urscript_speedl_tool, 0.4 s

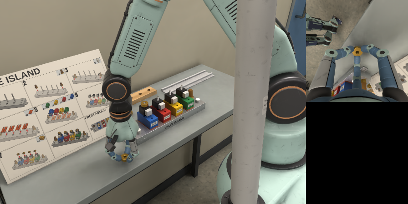R -102 557 569, -1 100 0, -72 0 69, 20, tips 0 -17 147, 17 10 147, -15 9 146. Base. Camera 586, -2 54 84, 100 3 0

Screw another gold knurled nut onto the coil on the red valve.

speedl(in_tool([-0.001, -0.001, -0.029, 0.00, 0.00, 0.00]), a=5)
rq_move(246)
set_thumb([0.000, 0.000, 0.000])
set_index([0.000, 0.000, 0.000])
set_middle([0.000, 0.000, 0.000])
set_base([0.000, 0.000, 0.000])
